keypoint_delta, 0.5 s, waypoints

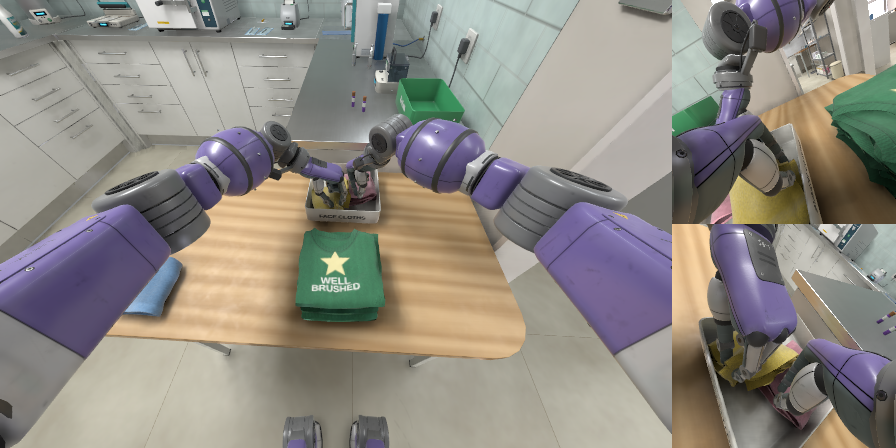R 65 460 480, 9 98 -15, -50 17 85, 0, tips 15 38 124, 16 56 126, 7 44 75, -10 40 66. L -2 450 432, 22 97 -14, -97 20 -10, 2, tips 17 -36 123, 16 -61 125, 7 -45 63, -10 -43 56. Base. Head 0 52. Camera 1311, 0 78 62, 100 0 0

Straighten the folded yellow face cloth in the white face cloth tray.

R500513500500501500500501500t500500500i500500500r500500500 L500503500504500500495502500t500490497i502513496m500500500r500500500 B500500500
